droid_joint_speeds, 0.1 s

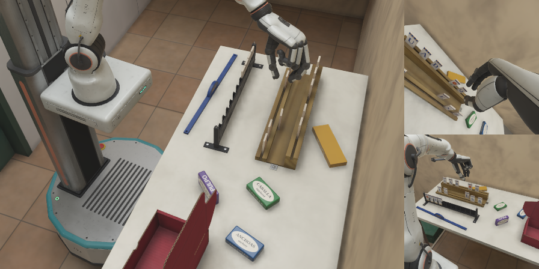R joints -25 12 98 -55 46 25, 687 175 231, 13 -32 -94, 98 16 8, 27, tips 21 42 176, 33 91 178, 9 91 177, -14 57 94, -31 56 85. Torso joints 503. Base. Camera 934 -836 1118, -31 58 -75, 89 45 -2

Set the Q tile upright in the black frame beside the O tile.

[0.33, 0.39, -0.34, 0.22, -0.29, -0.24, 0.80, 0.000, 0.000, 0.000, 0.000, 0.000, 0.000, 0.000, 0.000, 0.000, 0.000, 0.000, 0.000, 0.000, 0.000, 0.000, 0.000, 0.000, 0.000, 0.00]
